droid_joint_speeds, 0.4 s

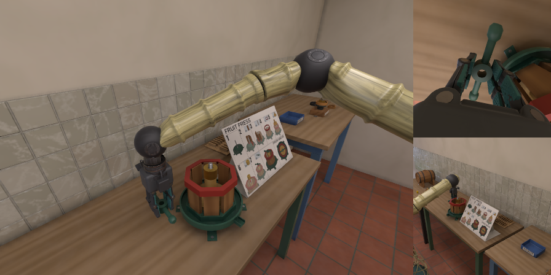R joints 113 -3 62 78 120 68 70, 743 258 109, 1 1 -100, 0 -100 -1, 35. Torso joints 564. Base. Camera 301 409 575, 71 -54 -45, -62 -78 -2

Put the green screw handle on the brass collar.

[0.14, 0.18, 0.21, 0.10, 0.01, 0.25, -0.70, 0.78, 0.000, 0.000, 0.000, 0.000]
